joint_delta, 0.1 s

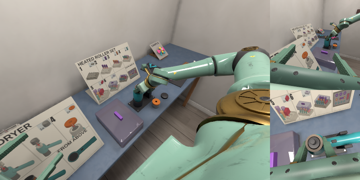R joints 65 80 -90 118 -154 47 43, 459 -374 150, 62 7 -79, 11 -99 0, 41. L joints -8 28 -8 142 83 -56 150, 349 83 291, 51 -85 -13, -85 -48 -23, 110. Torso joints 436. Base. Camera 99 -52 625, 54 -45 -71, -64 -77 0

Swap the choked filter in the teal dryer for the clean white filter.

R503502502503504503495460
